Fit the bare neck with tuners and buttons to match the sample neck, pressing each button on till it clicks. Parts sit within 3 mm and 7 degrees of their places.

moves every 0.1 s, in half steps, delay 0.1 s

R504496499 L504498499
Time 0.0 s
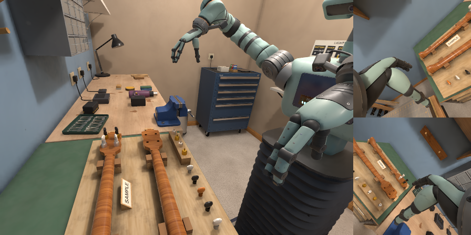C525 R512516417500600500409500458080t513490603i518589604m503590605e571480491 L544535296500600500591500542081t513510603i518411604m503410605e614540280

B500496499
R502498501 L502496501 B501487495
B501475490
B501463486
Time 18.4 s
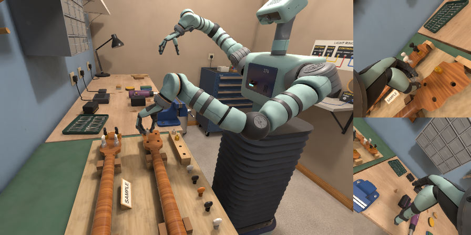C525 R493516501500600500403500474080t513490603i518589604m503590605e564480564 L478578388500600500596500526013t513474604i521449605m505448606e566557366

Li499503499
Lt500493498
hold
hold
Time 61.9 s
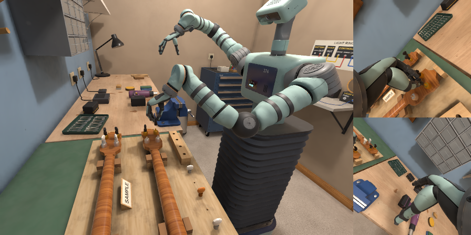C525 R493516502500600500403500474080t513490603i518589604m503590605e564480564 L483573404500600499596500527004t513471605i520455606m506453605e564562377

L504498498
hold
hold
hold
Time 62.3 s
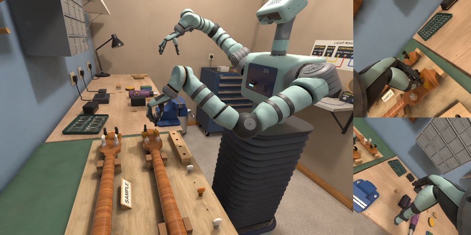C525 R493516501500600500403500474080t513490603i518589604m503590605e564481564 L483574404500600500596500527004t513471605i520455606m506453605e564563377

hold
hold
L500502496
L499510494
L500512496
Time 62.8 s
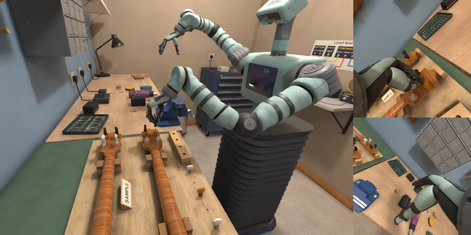C525 R493516501500600500403500474080t513490603i518589604m503590605e564480564 L483575404500600500596500527004t513471605i520455606m506453605e565563377

L502510498
L502508498502498500500
L502504498
L502504498500500500500
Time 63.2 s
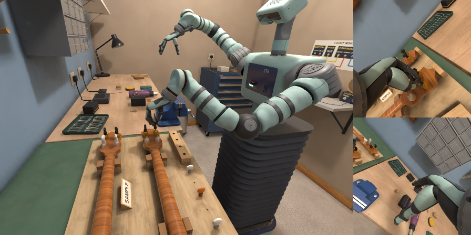C525 R493516501500600500403500474080t513490603i518589604m503590605e564480564 L483577404500600500596500527004t513471605i520455606m506453605e565563377

L502506498
hold
hold
hold
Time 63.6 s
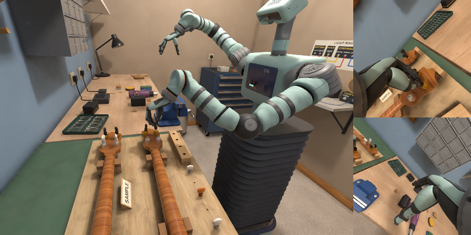C525 R493516501500600500403500474080t513490603i518589604m503590605e564480564 L483577404500600500596500527004t513470604i520455606m506453606e565563377

L502498498
L502492498t503490497i498507497
L504488498
L504484498
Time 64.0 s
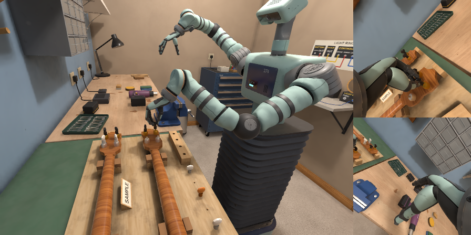C525 R493516501500600500403500474080t513490603i518589604m503590605e564480564 L483577404500600500596500527004t513471605i520455606m506453606e565563377

L504484500
L504486500
hold
hold
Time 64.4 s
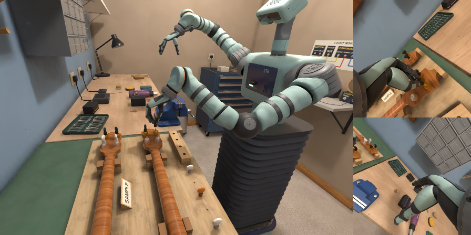C525 R493516501500600500403500474080t513490603i518589604m503590605e564481564 L483574404500600500596500527004t513471605i520455606m506453605e564563377

hold
hold
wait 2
L504502498500504500500
L506508499500506500500
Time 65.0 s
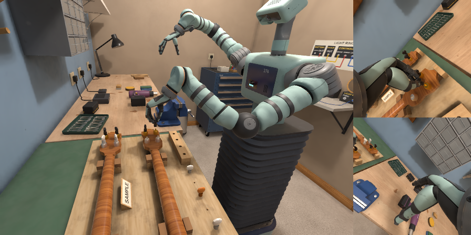C525 R493516501500600500403500474080t513490603i518589604m503590605e564480564 L483575404500600500597500526004t513471605i520455606m506453605e565563377

L504510498500504500500
L504510498
L504508498
L502504498
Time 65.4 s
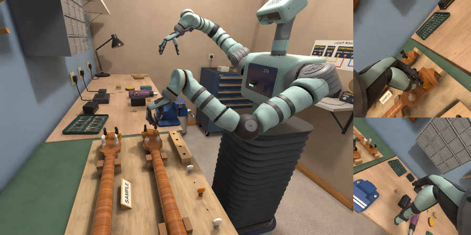C525 R493516501500600500403500474080t513490603i518589604m503590605e564480564 L483577404500600500597500524004t513471605i520455606m506453605e566564376

L500502498
hold
L502498498
Lt501490497i498506498
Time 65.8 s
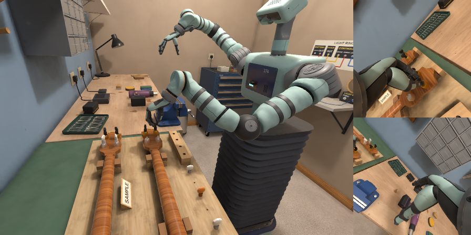C525 R493516501500600500403500474080t513490603i518589604m503590605e564480564 L483578404500600500597500524004t513471605i520455606m506453605e566564376

hold
hold
L502500498t501487496i498508497m499506498
L500504498t502479491i498512495m499510495
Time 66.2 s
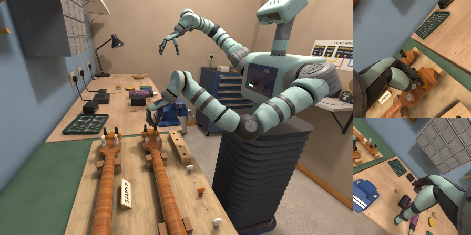C525 R493516501500600500403500474080t513490603i518589604m503590605e564480564 L483578404500600500597500524004t513471605i520454606m505453605e566564376

L498508498t503473487i497515493m499513493
L498512498t504473487
L498516496
L496522496
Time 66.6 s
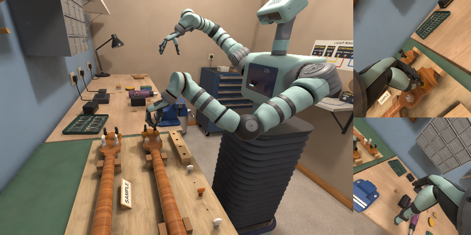C525 R493516502500600500403500474080t513490603i518589604m503590605e564480564 L482579404499600500597501524002t513470604i522456605m507454605e566564376

L494524495
L494526495
hold
hold
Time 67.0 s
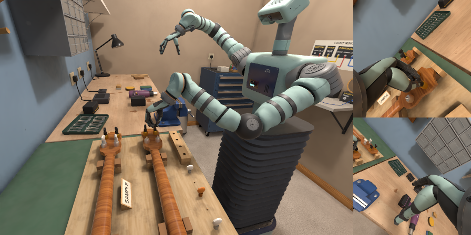C525 R494516502500600500403500474080t513490603i518589604m503590605e563480563 L482580404499600500597501524003t513471604i522457605m507455604e565564376

hold
L496516496t502476490i495509496m498509495
L498508498t502479492i496508497m498508496
L500500498t501482493i496507497m498507497
L504494498t501484494m498506497
